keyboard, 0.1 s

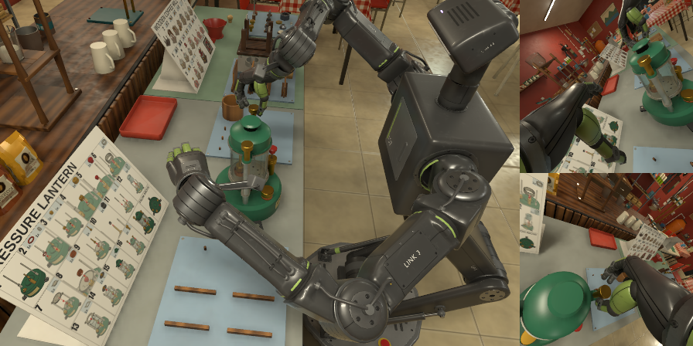R 6 535 780, -1 100 0, -77 -1 64, 38, tips 15 20 124, 24 73 125, 6 73 126, -10 40 66, -22 39 59. L -107 564 525, -10 93 36, 28 38 -88, 96, tips 15 24 116, 21 -118 117, 4 -118 118, -12 -119 114, -28 -114 95. Base. Camera 808, 4 71 71, 100 -5 0

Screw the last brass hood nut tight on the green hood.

R> d1 q2
